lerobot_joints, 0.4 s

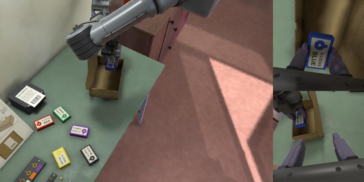R joints 83 8 -127 76 -13 33 -118, 426 115 991, -34 66 -67, 91 40 -7, 64. L joints 51 53 -96 117 -64 -37 79, 276 235 891, 0 0 -100, 92 38 0, 47. Torso joints 582. Base. Camera -156 937 1830, 20 -54 -82, -87 -49 11
{"right_j1.pos": 83.2, "right_j2.pos": 7.9, "right_j3.pos": -126.9, "right_j4.pos": 76.5, "right_j5.pos": -13.1, "right_j6.pos": 33.5, "right_j7.pos": -118.1, "right_grip.pos": 68, "left_j1.pos": 51.3, "left_j2.pos": 53.4, "left_j3.pos": -96.4, "left_j4.pos": 117.2, "left_j5.pos": -64.1, "left_j6.pos": -36.8, "left_j7.pos": 79.0, "left_grip.pos": 50, "t1.pos": 582.2, "forward.pos": 0.0, "left.pos": 0.0, "turn_left.pos": 0.0}

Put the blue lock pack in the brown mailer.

{"right_j1.pos": 83.2, "right_j2.pos": 7.9, "right_j3.pos": -126.9, "right_j4.pos": 76.5, "right_j5.pos": -13.1, "right_j6.pos": 33.5, "right_j7.pos": -118.1, "right_grip.pos": 68, "left_j1.pos": 45.0, "left_j2.pos": 47.7, "left_j3.pos": -98.4, "left_j4.pos": 103.6, "left_j5.pos": -51.8, "left_j6.pos": -37.6, "left_j7.pos": 69.0, "left_grip.pos": 47, "t1.pos": 582.4, "forward.pos": 0.1, "left.pos": -0.2, "turn_left.pos": 0.0}
